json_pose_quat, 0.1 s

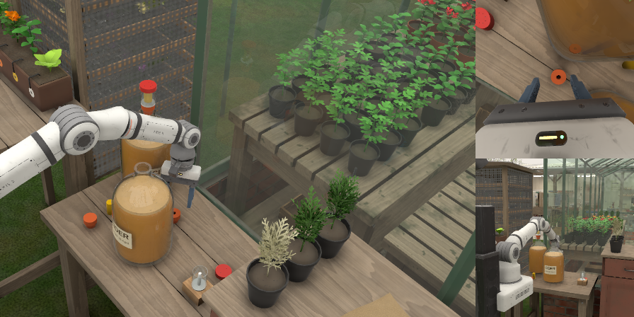R 731 21 90, -19 -20 -96, -73 68 0, 62. Camera 85 -1003 1369, 48 57 -67, 82 -56 11
{"arm": {"position": [0.731, 0.021, 0.090], "rotation": [0.126, 0.396, -0.908, 0.055], "gripper": 0.062}}

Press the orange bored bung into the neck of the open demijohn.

{"arm": {"position": [0.726, 0.027, 0.064], "rotation": [0.126, 0.395, -0.909, 0.054]}}
